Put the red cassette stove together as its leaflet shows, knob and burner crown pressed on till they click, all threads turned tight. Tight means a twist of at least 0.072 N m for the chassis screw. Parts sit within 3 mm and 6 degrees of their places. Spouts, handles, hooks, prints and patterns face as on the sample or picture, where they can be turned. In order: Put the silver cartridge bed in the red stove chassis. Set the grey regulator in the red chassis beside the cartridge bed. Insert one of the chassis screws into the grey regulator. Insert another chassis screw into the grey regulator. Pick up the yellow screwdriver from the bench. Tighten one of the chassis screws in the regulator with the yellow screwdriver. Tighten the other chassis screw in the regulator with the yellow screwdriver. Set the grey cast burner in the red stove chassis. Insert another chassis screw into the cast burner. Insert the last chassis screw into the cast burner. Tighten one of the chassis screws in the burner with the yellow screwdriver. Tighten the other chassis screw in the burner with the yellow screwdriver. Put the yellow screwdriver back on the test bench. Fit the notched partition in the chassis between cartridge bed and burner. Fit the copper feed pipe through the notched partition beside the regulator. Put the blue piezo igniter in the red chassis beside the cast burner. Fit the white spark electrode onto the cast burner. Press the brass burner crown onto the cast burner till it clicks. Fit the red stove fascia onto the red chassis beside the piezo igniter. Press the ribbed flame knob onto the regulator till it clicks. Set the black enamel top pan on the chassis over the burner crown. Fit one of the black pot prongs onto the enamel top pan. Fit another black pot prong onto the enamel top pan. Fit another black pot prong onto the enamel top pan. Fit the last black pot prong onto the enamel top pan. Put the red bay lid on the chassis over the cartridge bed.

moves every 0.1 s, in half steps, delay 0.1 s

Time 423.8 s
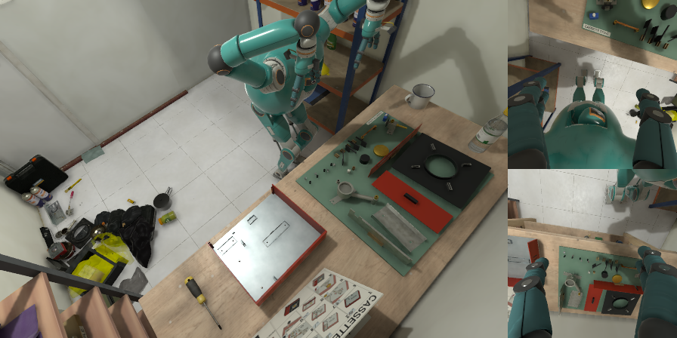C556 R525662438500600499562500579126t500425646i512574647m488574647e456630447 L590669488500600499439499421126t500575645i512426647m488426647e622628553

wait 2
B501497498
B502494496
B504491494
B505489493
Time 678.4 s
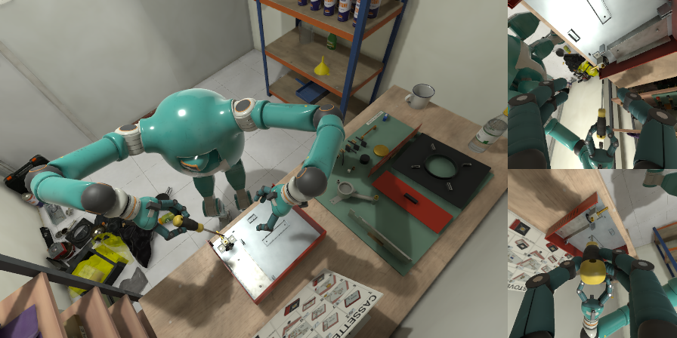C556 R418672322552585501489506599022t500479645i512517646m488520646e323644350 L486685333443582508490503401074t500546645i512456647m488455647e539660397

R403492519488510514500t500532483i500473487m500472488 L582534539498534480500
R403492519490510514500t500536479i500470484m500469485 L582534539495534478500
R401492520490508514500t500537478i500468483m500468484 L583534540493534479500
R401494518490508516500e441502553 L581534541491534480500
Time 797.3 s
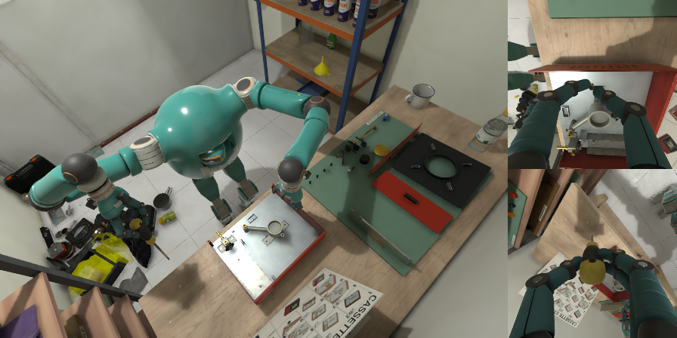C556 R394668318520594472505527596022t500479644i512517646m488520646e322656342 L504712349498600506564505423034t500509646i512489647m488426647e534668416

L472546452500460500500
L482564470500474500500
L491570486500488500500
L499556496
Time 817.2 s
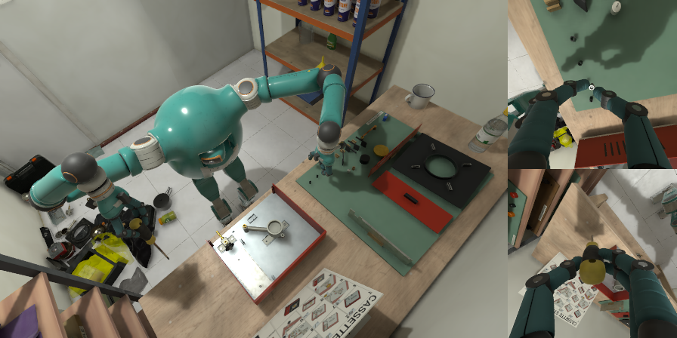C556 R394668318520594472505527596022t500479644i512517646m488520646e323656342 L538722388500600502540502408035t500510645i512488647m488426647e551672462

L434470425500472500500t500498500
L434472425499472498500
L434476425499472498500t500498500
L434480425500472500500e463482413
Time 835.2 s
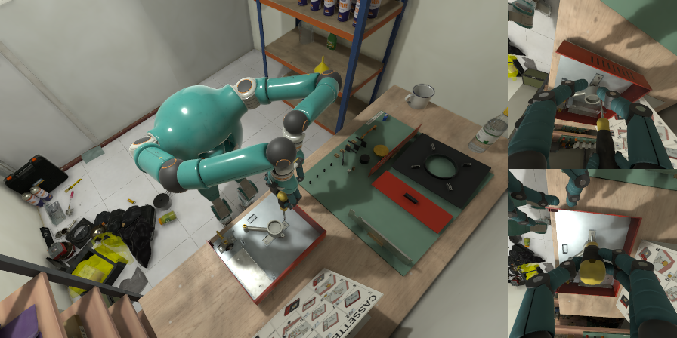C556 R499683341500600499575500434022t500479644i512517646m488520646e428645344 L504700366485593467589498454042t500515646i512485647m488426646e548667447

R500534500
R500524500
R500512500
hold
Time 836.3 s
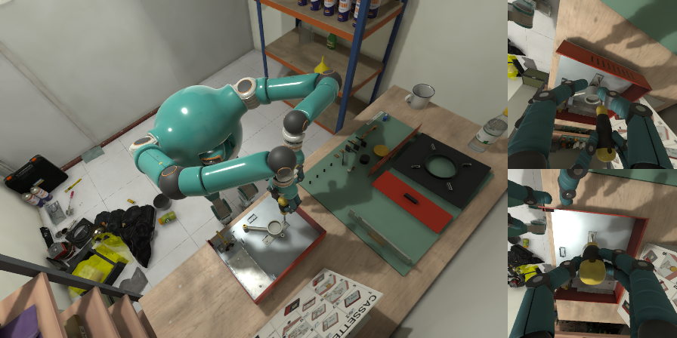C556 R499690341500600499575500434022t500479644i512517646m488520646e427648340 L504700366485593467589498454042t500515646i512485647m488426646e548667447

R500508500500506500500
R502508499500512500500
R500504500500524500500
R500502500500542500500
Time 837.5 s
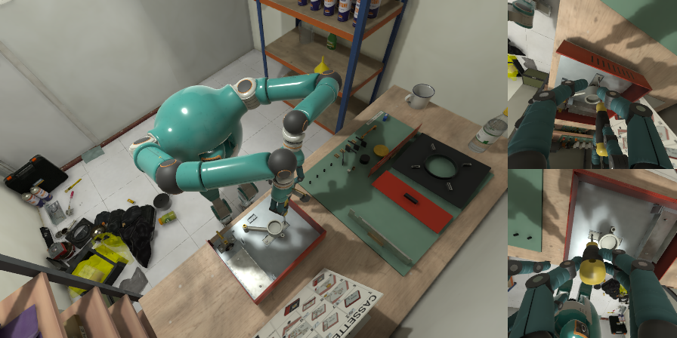C556 R499692340499600500428499430022t500479644i512517646m488520646e427644343 L504700366485593467589498454042t500515646i512485647m488426646e548667447

R499500498497614499500
R497500499497616499500e495480510
R498500501498616501500
R498500501500616500500
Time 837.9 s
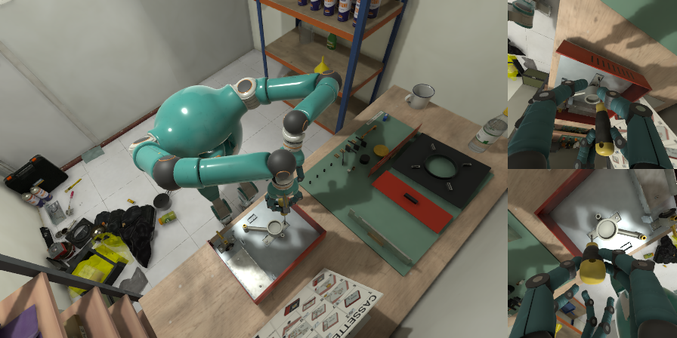C556 R499692340499600500400499510022t500479644i512517646m488520646e426640345 L504700366485593467589498454042t500515646i512485647m488426646e548667447

R498500501500616500500
R498500501498616501500e497480516
R501502502498614501500
R501502502497614499500
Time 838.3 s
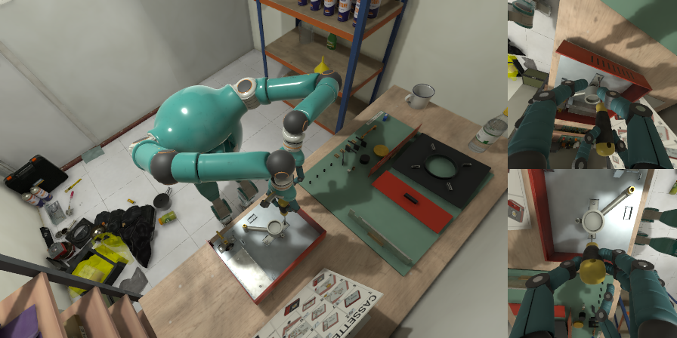C556 R498692340500600501435499576022t500479644i512517646m488520646e425637347 L504700365485593467589498454042t500515646i512485647m488426646e548667447

R498502501498616501500
R498502501498616501500
R500502500498616501500e502480525
R500502500497606499500
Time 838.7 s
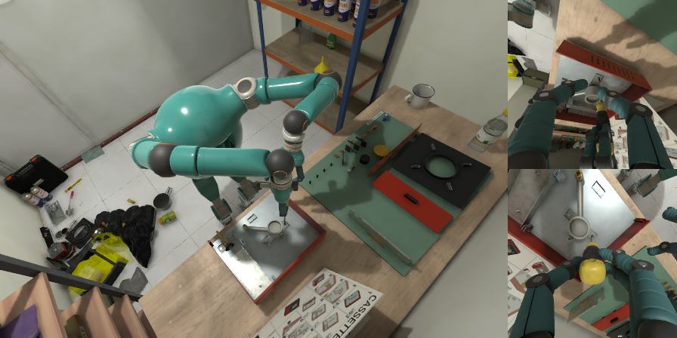C556 R498692341501600500517499599022t500479644i512517646m488520646e425634350 L504700366485593467589498454042t500515646i512485647m488426646e548667447

R500502500498566501500
R500502500500524500500
hold
hold
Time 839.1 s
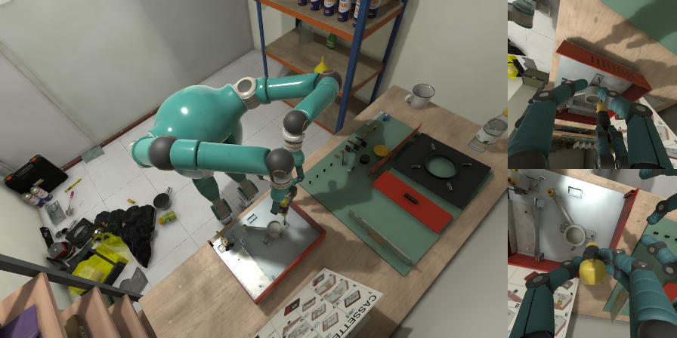C556 R498692341501600500555499584022t500479644i512517646m488520646e425631354 L504701366485593467589498454042t500515646i512485647m488426646e548667447

R500498500500490500500
R500494500500484500500
R499490498500482500500e499508490
R500488500500474500500e497512484
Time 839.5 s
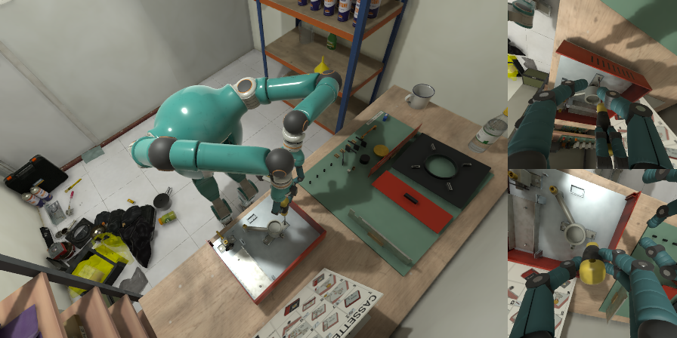C556 R498691341501600500547499588022t500479644i512517646m488520646e425632353 L504700366485593467589498454042t500515646i512485647m488426646e548667447

R500492500501444502500e499514485
R500494500503410501500e500512487
R500500500503396501500
R501500497502394499500
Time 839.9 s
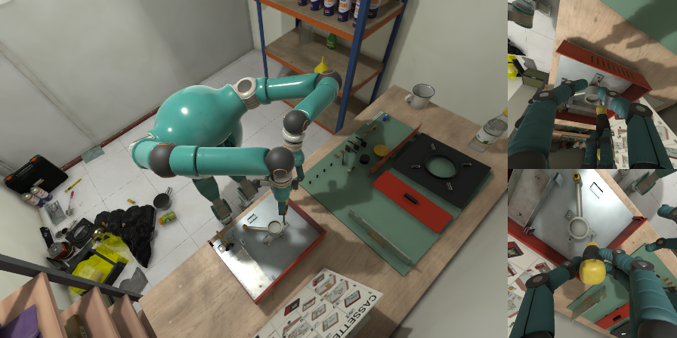C556 R498690341500600501490499600022t500479644i512517646m488520646e425635349 L504700366485593467589498454042t500515646i512485647m488426646e548667447

R501500497502392499500
R501500497502392499500
R500500500500394500500
R500500500500394500500
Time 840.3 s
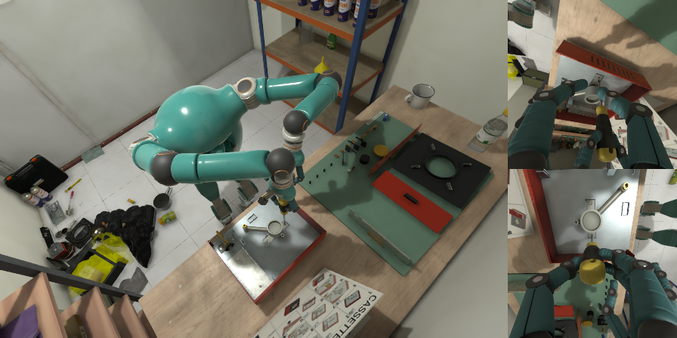C556 R499690340500600501421500561022t500479644i512517646m488520646e425639346 L504700366485593467589498454042t500515646i512485647m488426646e548667447

R500500500503392501500e505510496
R502498499503392501500
R503500501500392500500
R503502501500392500500
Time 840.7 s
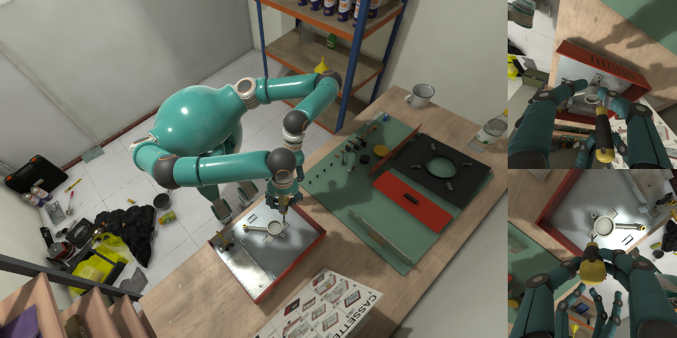C556 R499690340499600501401499484022t500479644i512517646m488520646e426642345 L504700366485593467589498454042t500515646i512485647m488426646e548667447

R500498500502392499500e505506496
R501500502503392501500
R501498502500394500500
R501500502502394499500
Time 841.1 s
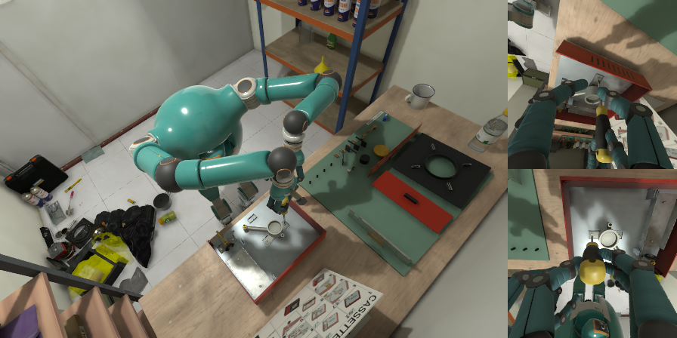C556 R499690340499600500443499418022t500479644i512517646m488520646e427644343 L504700366485593467589498454042t500515646i512485647m488426646e548667447

R500500500503392501500
R500500500501392502500
R501498502500392500500
R499500503502392499500
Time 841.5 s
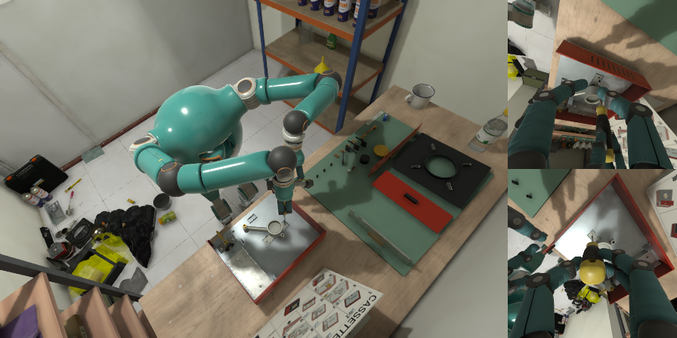C556 R499690341499600499521499402022t500479644i512517646m488520646e427647342 L504700366485593467589498454042t500515646i512485647m488426646e548667447

R498500501503392501500e498508494
R500500500503394501500
R501500502502392499500
R500500500502400499500
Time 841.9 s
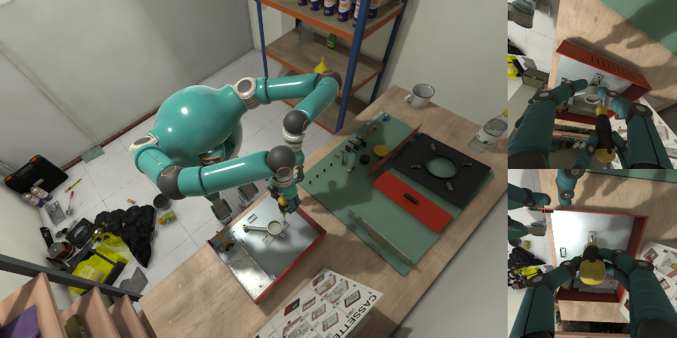C556 R499690341500600499586499448022t500479644i512517646m488520646e427649340 L504700366485593467589498454042t500515646i512485647m488426646e548667447

R497498499500438500500
R500500500500478500500
R501500502500496500500
hold
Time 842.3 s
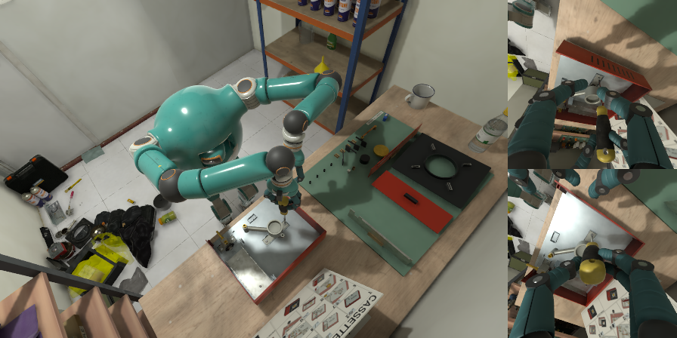C556 R499690341501600499597499474022t500479644i512517646m488520646e427650340 L504700366485593467589498454042t500515646i512485647m488426646e548667447

hold
hold
R499500503
R499502504498500501500
R501504502
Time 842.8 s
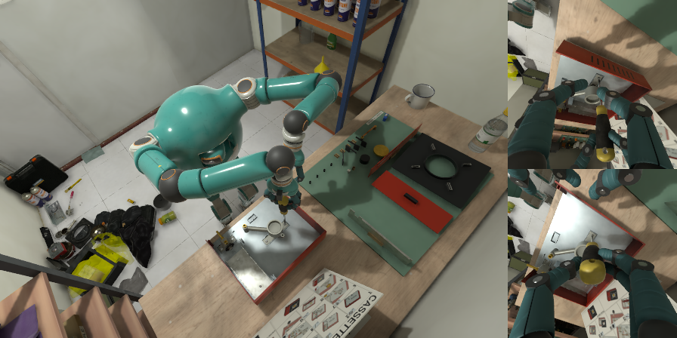C556 R499690341500600499597499474022t500479644i512517646m488520646e427650340 L504700366485593467589498454042t500515646i512485647m488426646e548667447

R500508500
R500510500500506500500
R500508500500514500500
R500504500500524500500
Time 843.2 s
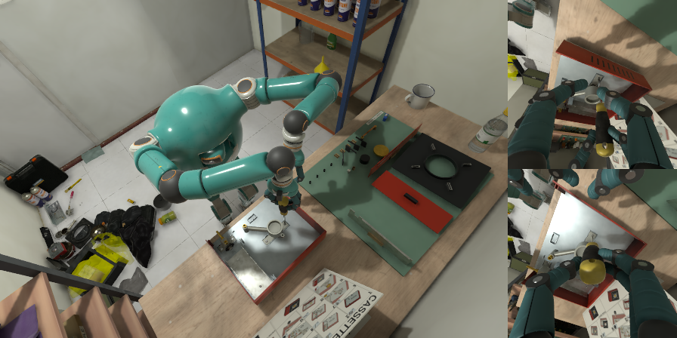C556 R499692341500600498595499469022t500479644i512517646m488520646e427650339 L504700366485593467589498454042t500515646i512485647m488426646e548667447

R500502500500540500500
R502502499500572500500e498488507
R502500499498600501500
R502502499498612501500
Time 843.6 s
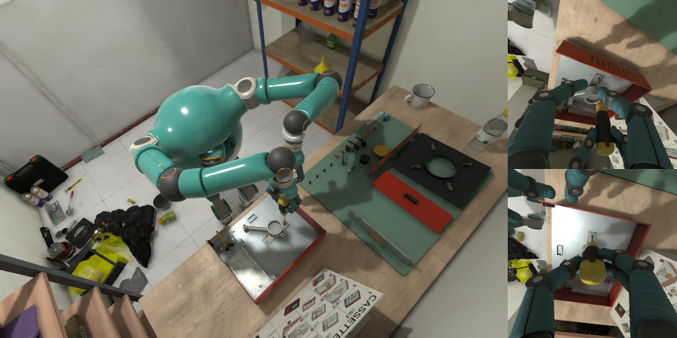C556 R499692341499600498568499426022t500479644i512517646m488520646e427648341 L504700366485593467589498454042t500515646i512485647m488426646e548667447

R501502497497616499500
R501500497497616499500
R501502496500616500500e501486510
R499502498500616500500
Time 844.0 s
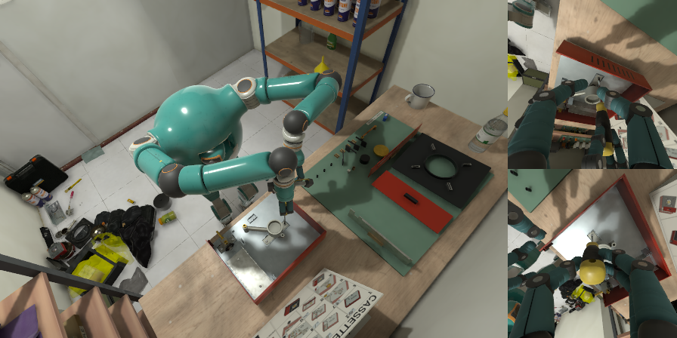C556 R499692341498600499487499401022t500479644i512517646m488520646e428646342 L504701366485593467589498454042t500515646i512485647m488426646e548667447

R499502498497616499500
R499502496497616499500
R499502496500616500500
R497502499500616500500
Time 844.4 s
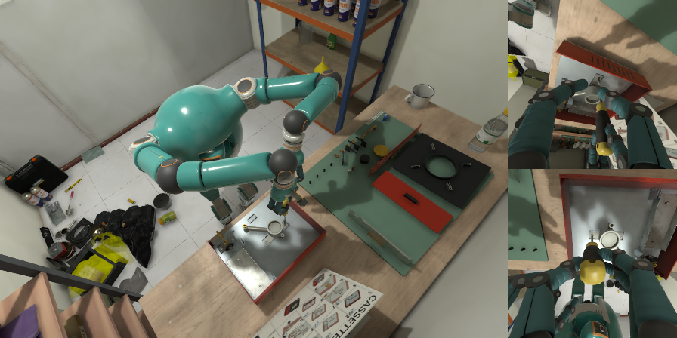C556 R499692340499600501415499447022t500479644i512517646m488520646e427644343 L504700366485593467589498454042t500515646i512485647m488426646e548667447

R497502499498616501500e494482508
R497502499498614501500
R498502501498616501500
R496502501498616501500
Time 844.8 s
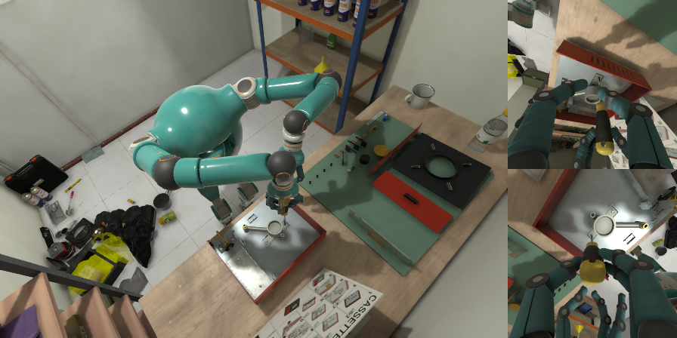C556 R499692340500600502405499531022t500479644i512517646m488520646e426640345 L504700366485593467589498454042t500515646i512485647m488426646e548667447

R496502501498614501500
R498502501497616499500e496478514
R499502503498616501500
R499502503500616500500
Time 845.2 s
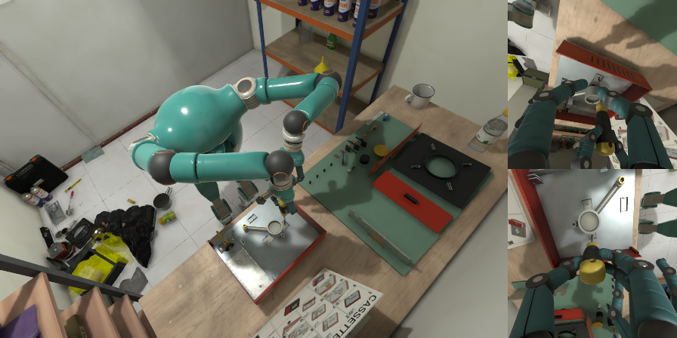C556 R498692340501600501463499593022t500479644i512517646m488520646e424636348 L504701366485593467589498454042t500515646i512485647m488426646e548667447

R499502503499616498500
R499502503498614501500e499478523
R501502502498608501500
R503502501500568500500
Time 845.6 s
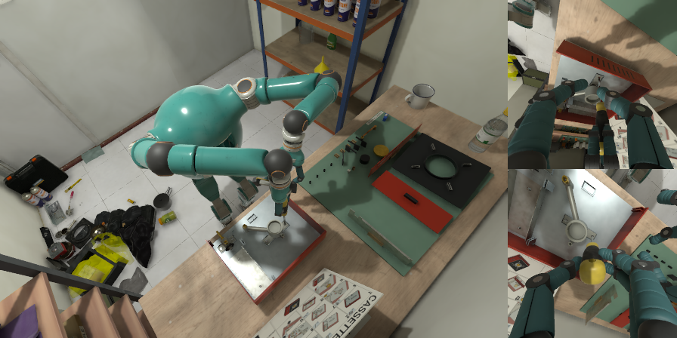C556 R498692341502600500537499593022t500479644i512517646m488520646e424632351 L504700366485593467589498454042t500515646i512485647m488426646e548667447

R500502500500524500500
hold
hold
hold
R500498500500490500500
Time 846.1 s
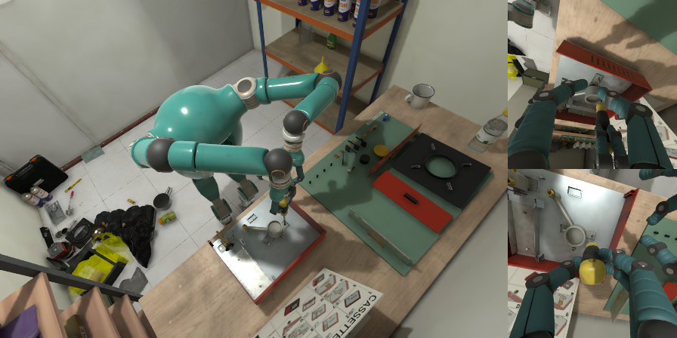C556 R498692341502600500555499583022t500479644i512517646m488520646e424631352 L504700366485593467589498454042t500515646i512485647m488426646e548667447

R500494500500482500500
R500490500500480500500
R500488500500476500500
R499492498501444502500
